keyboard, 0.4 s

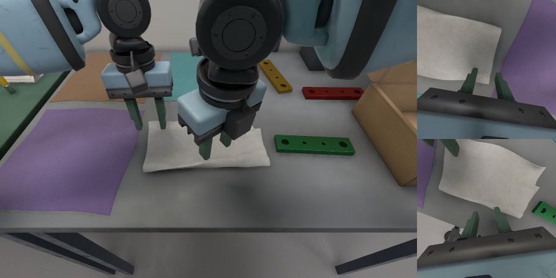R 12 274 216, -6 99 8, 79 0 61, 35. L -122 307 303, 1 99 -13, -100 0 -7, 39. Base. Head 0 50. Camera 347, 0 77 64, 100 0 0

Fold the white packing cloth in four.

R> a52 f8 s3 i1 e16 L> f10 s1
